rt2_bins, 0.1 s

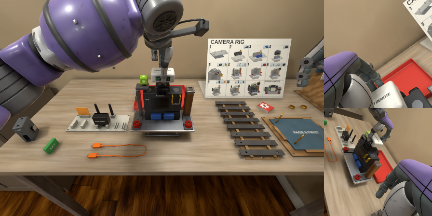R 387 -272 320, 0 0 -100, 76 64 0, 22, tips 15 21 124, 15 72 125, 6 43 74, -10 40 66. L 596 -5 250, 15 1 -99, -99 1 -15, 55, tips 15 -2 124, 24 -72 125, 7 -72 125, -10 -43 56. Base. Head 0 40. Camera 189 0 438, 77 0 -64, 0 -100 0

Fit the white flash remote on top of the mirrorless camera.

0 128 128 128 128 128 128 197 128 128 128 128 128 128 128 128 128 128 128 128 126 128 127 127 127 128 89 128 128 128 128 124 128 128 124 128 128 129 130 128 128 128 128 128
